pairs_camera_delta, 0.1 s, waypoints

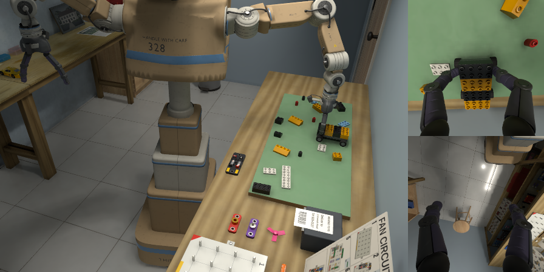R -525 -186 1132, 0 82 57, 99 6 -10, 126, tips 0 -74 146, 0 74 147. L 520 -40 1506, 0 82 57, 36 -53 77, 57, tips 0 36 145, 0 -37 146. Base. Camera 892, 0 -82 -57

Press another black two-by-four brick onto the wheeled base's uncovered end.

R: position x=+1 y=+0 z=-1 rotation rx=-0.1 ry=+0.0 rz=+0.0 | L: position x=+0 y=+1 z=+1 rotation rx=-0.1 ry=-0.1 rz=-0.1 grip=-9 thumb thumb_x=+0 thumb_y=+1 thumb_z=+0 index index_x=+0 index_y=-1 index_z=+0 | base forward=+0 left=+0 turn_left=+0.0
